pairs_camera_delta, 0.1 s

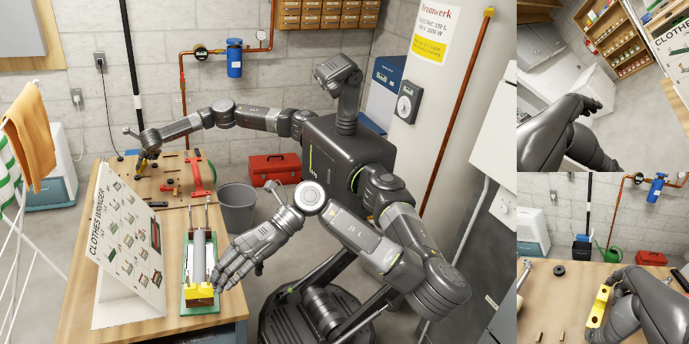R -499 -43 1595, -47 72 51, 11 -53 84, 48, tips 15 3 124, 15 89 126, 6 44 70, -9 40 62, -21 39 56. L -44 219 788, -31 89 34, 77 3 64, 96, tips 15 12 123, 21 -106 124, 4 -106 125, -13 -107 122, -28 -104 102. Base. Camera 881, 3 -84 -54

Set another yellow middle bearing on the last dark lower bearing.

R: position x=+0 y=+0 z=+1 grip=-15 thumb thumb_x=+0 thumb_y=+15 thumb_z=+0 index index_x=+1 index_y=-14 index_z=+0 middle middle_x=+0 middle_y=+0 middle_z=-4 ring ring_x=+0 ring_y=+0 ring_z=-4 little little_x=+0 little_y=+0 little_z=-2 | L: position x=+0 y=+0 z=+0 | base forward=+0 left=+0 turn_left=+0.0
